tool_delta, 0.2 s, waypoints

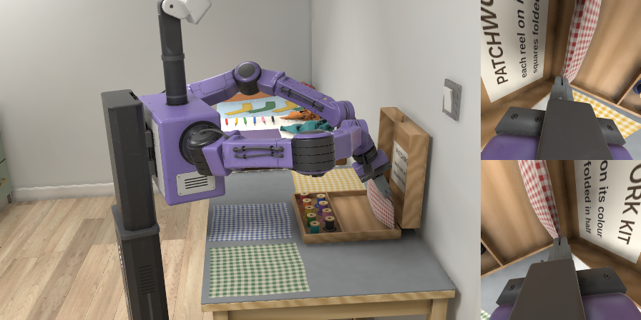R 390 636 1423, 47 88 1, 88 -47 2, 2. L 384 629 1612, 47 88 1, -88 47 -2, 2. Base. Camera 762, -2 34 94, 100 5 0

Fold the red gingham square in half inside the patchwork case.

R500509499500500499499 L500490498500499499498
